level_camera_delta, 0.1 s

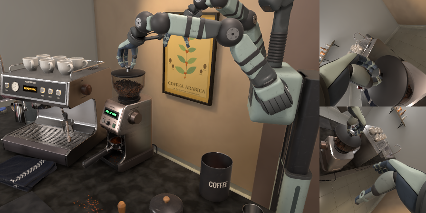R 74 138 1126, 0 100 0, -97 0 24, 81, tips 13 -10 103, 18 89 104, 3 90 105, -11 90 102. L -121 201 1000, -7 99 9, 72 11 -69, 22, tips 13 -21 104, 18 -56 106, 3 -57 105, -10 -49 102. Camera 613, 0 35 94, 100 -1 0

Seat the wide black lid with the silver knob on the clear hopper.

R500500500500500500500 L501503500500500500504t500502500i500498500m500498500r500498500
